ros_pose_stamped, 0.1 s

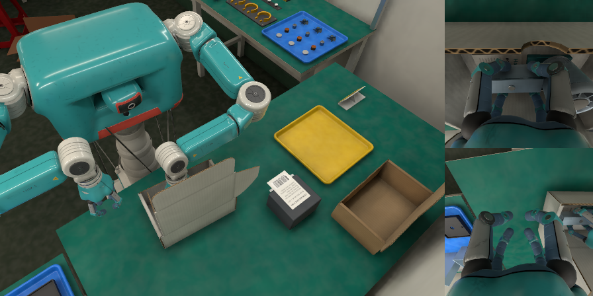R 372 -166 141, 6 1 -100, 70 71 4, 31, tips 0 -22 123, 22 0 123, 0 22 123, -22 0 123. L 429 32 38, 12 0 -99, -69 72 -9, 40, tips 0 27 122, 26 0 123, 0 -26 122, -24 0 122. Base. Camera 869 -97 941, -50 30 -81, 52 86 0
right_pose: {position: {x: 0.3718, y: -0.1658, z: 0.1414}, orientation: {x: 0.381, y: 0.924, z: 0.014, w: 0.024}}
right_gripper: {position: 0.0312}
right_thumb: {thumb_x: 0.0000, thumb_y: -0.0222, thumb_z: 0.1233}
right_index: {index_x: 0.0222, index_y: 0.0000, index_z: 0.1230}
right_middle: {middle_x: 0.0000, middle_y: 0.0224, middle_z: 0.1228}
right_ring: {ring_x: -0.0224, ring_y: 0.0000, ring_z: 0.1230}
left_pose: {position: {x: 0.4285, y: 0.0318, z: 0.0384}, orientation: {x: -0.377, y: 0.924, z: -0.023, w: 0.058}}
left_gripper: {position: 0.0399}
left_thumb: {thumb_x: 0.0000, thumb_y: 0.0274, thumb_z: 0.1224}
left_index: {index_x: 0.0259, index_y: 0.0000, index_z: 0.1226}
left_middle: {middle_x: 0.0000, middle_y: -0.0259, middle_z: 0.1223}
left_ring: {ring_x: -0.0245, ring_y: 0.0000, ring_z: 0.1224}
base: {forward: 0.0000, left: 0.0000, turn_left: 0.000}

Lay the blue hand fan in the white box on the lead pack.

right_pose: {position: {x: 0.3715, y: -0.1658, z: 0.1415}, orientation: {x: 0.381, y: 0.924, z: 0.014, w: 0.024}}
right_gripper: {position: 0.0313}
right_thumb: {thumb_x: 0.0000, thumb_y: -0.0227, thumb_z: 0.1235}
right_index: {index_x: 0.0227, index_y: 0.0000, index_z: 0.1233}
right_middle: {middle_x: 0.0000, middle_y: 0.0228, middle_z: 0.1231}
right_ring: {ring_x: -0.0229, ring_y: 0.0000, ring_z: 0.1233}
left_pose: {position: {x: 0.4288, y: 0.0324, z: 0.0386}, orientation: {x: -0.377, y: 0.924, z: -0.023, w: 0.059}}
left_gripper: {position: 0.0413}
left_thumb: {thumb_x: 0.0000, thumb_y: 0.0290, thumb_z: 0.1224}
left_index: {index_x: 0.0275, index_y: 0.0000, index_z: 0.1226}
left_middle: {middle_x: 0.0000, middle_y: -0.0274, middle_z: 0.1223}
left_ring: {ring_x: -0.0261, ring_y: 0.0000, ring_z: 0.1224}
base: {forward: 0.0001, left: 0.0000, turn_left: 0.000}
